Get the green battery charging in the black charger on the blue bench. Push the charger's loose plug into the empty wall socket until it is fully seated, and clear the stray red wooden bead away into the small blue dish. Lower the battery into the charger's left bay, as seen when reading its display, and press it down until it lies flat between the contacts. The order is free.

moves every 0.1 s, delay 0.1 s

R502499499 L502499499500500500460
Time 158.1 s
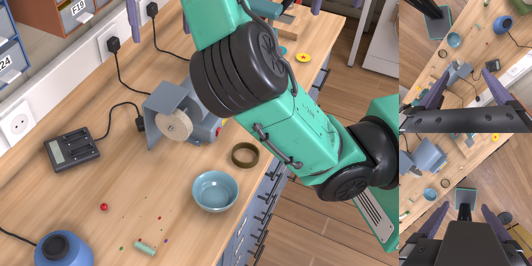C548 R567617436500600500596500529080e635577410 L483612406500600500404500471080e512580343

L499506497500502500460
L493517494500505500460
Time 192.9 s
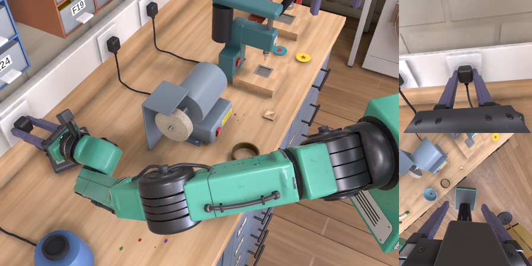C548 R567617436500600500596500529080e635577410 L396680416412510547547500588033e490639339

hold
L502498499500500500540
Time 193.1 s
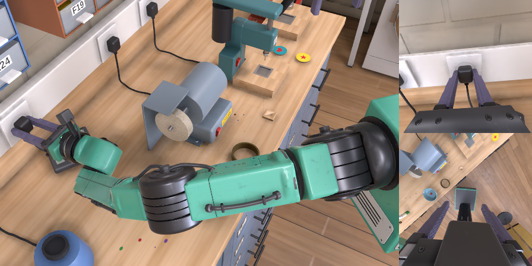C548 R567617436500600500596500529080e635577410 L396680416412510547547500588033e490639339

L502498499500500500540
L502498499500500500540
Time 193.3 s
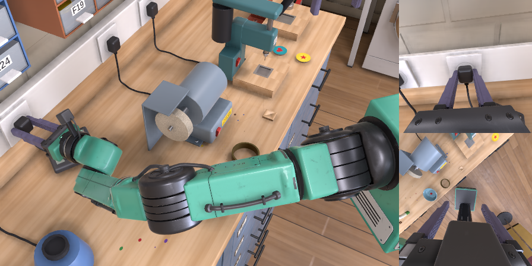C548 R567617436500600500596500529080e635577410 L396680416412510547547501588033e490639339

L502499499500500500523
L502499500
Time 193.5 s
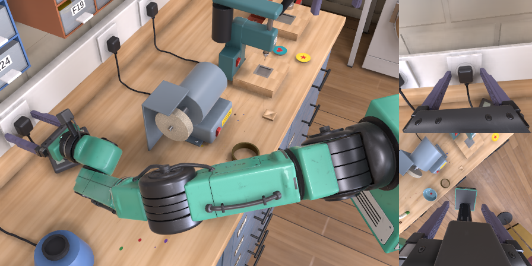C548 R567617436500600500596500529080e635577410 L397680416412510547547501588073e490639339

hold
hold
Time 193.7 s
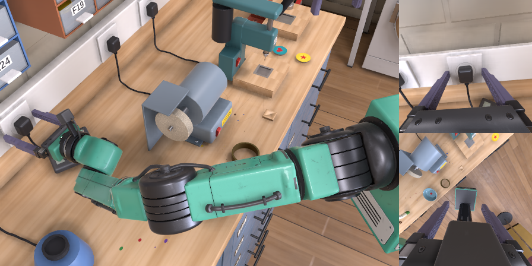C548 R567617435500600500596500529080e635577410 L397680416412510547547501588080e490639339

L507496496
L516492491
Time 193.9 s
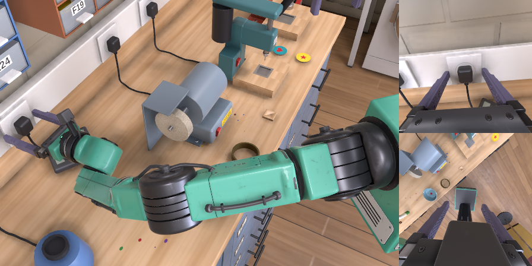C548 R567618436500600500596500529080e635578410 L397680416412510547547501588080e490639339

L524488486
L529486484
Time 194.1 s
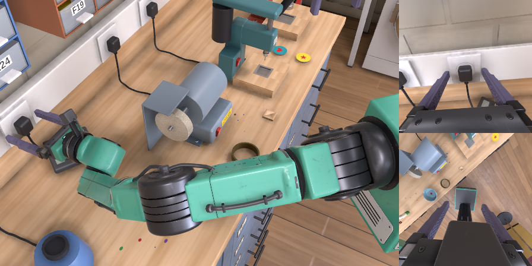C548 R567618436500600500596500529080e635577410 L399679415412510547547500588080e490636336

L531485483
L532485483
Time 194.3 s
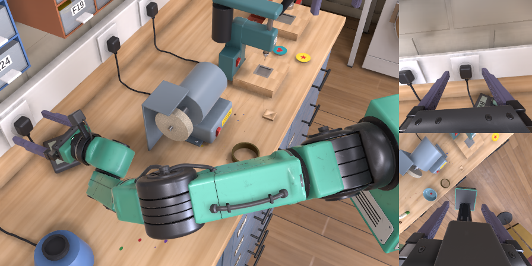C548 R567617435500600500596500529080e635577410 L406676411412510547547500588080e491630331

L527487486
L520490489
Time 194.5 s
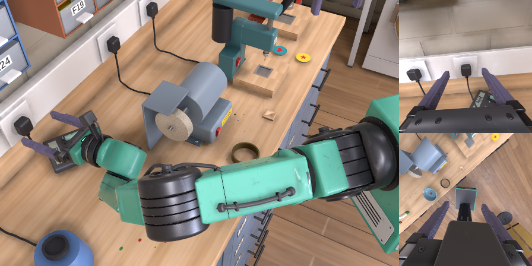C548 R567617435500600500596500529080e634578410 L412673408412510547547500588080e492624327

L512494494
L505497497
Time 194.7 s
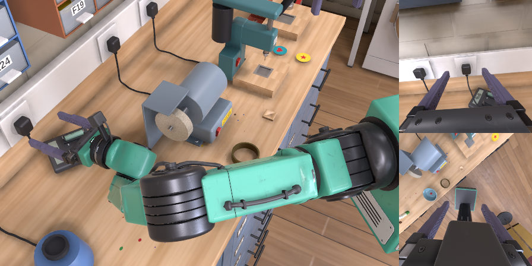C548 R567617436500600500596500529080e634578410 L417671405412510547547500588080e493620325

hold
hold
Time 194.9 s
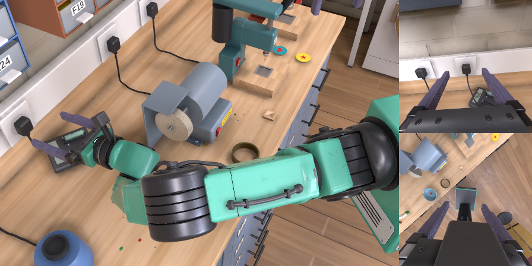C548 R567617436500600500596500529080e634578411 L418671405412510547547500588080e494619325

hold
hold
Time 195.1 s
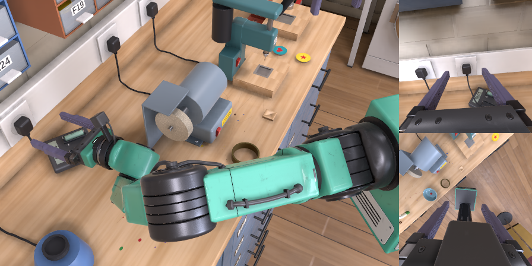C548 R567618436500600500596500529080e634578410 L418671405412510547547501588080e494619325

hold
hold
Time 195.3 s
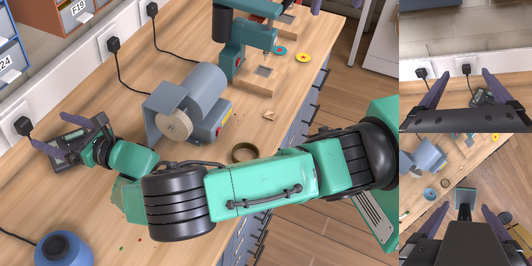C548 R567617436500600500596500529080e634578410 L418671405412510547547501588080e494619325

hold
hold
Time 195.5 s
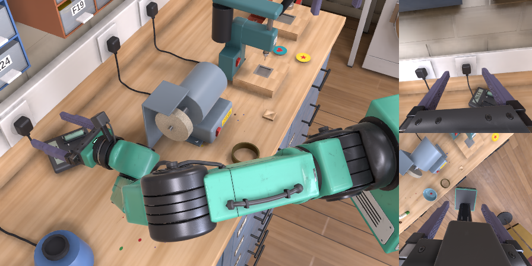C548 R567617436500600500596500529080e634578410 L418671405412510547547501588080e494619325

hold
hold
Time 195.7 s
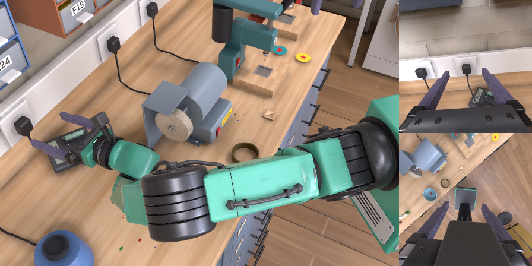C548 R567617436500600500596500529080e634578410 L418671405412510547547501588080e494619325

hold
hold
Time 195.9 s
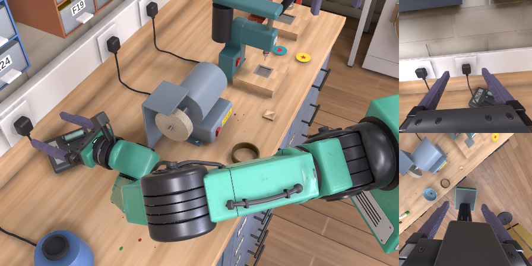C548 R567617436500600500596500529080e634578410 L418671405412510547547500588080e494619325

hold
hold
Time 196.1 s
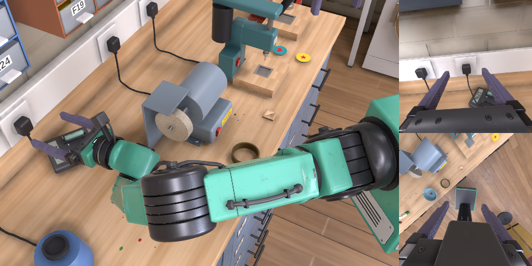C548 R567617436500600500596500529080e634578410 L418671405412510547547500588080e494619325

hold
hold
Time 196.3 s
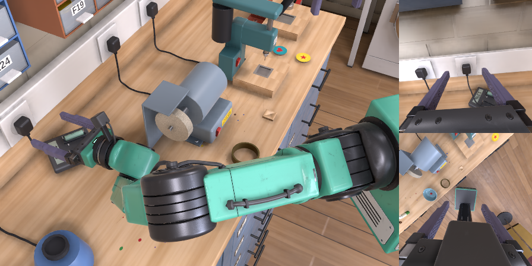C548 R567617436500600500596500529080e634578410 L418671405412510547547500588080e494619325

done
